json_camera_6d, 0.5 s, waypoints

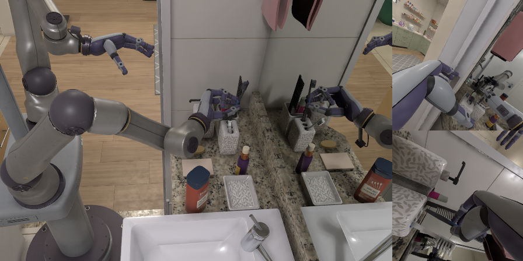R 119 -85 1062, 91 -14 38, -33 -81 49, 7, tips 16 34 137, 23 57 138, 6 58 137, -11 27 71. L -187 -227 1082, 78 62 -6, -56 66 -49, 106, tips 17 12 136, 28 -115 137, 5 -116 138, -18 -116 134. Camera 883, 5 -70 -71
{"right": {"position": [0.119, -0.085, 1.062], "rotation": [-0.240, 0.572, 0.785, -0.331, -0.808, 0.488], "gripper": 0.007, "thumb": [0.016, 0.034, 0.137], "index": [0.023, 0.057, 0.138], "middle": [0.006, 0.058, 0.137], "ring": [-0.011, 0.027, 0.071]}, "left": {"position": [-0.187, -0.227, 1.082], "rotation": [0.272, -0.417, -0.867, -0.565, 0.660, -0.495], "gripper": 0.106, "thumb": [0.017, 0.012, 0.136], "index": [0.028, -0.115, 0.137], "middle": [0.005, -0.116, 0.138], "ring": [-0.018, -0.116, 0.134]}}

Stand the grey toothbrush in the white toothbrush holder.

{"right": {"position": [0.110, -0.059, 1.094], "rotation": [-0.240, 0.572, 0.785, -0.330, -0.808, 0.488], "gripper": 0.000, "thumb": [0.016, 0.046, 0.133], "index": [0.022, 0.050, 0.135], "middle": [0.005, 0.055, 0.135], "ring": [-0.011, 0.027, 0.071]}, "left": {"position": [-0.187, -0.227, 1.082], "rotation": [0.273, -0.416, -0.867, -0.565, 0.661, -0.495], "gripper": 0.106, "thumb": [0.017, 0.012, 0.136], "index": [0.028, -0.115, 0.137], "middle": [0.005, -0.116, 0.138], "ring": [-0.018, -0.116, 0.134]}}
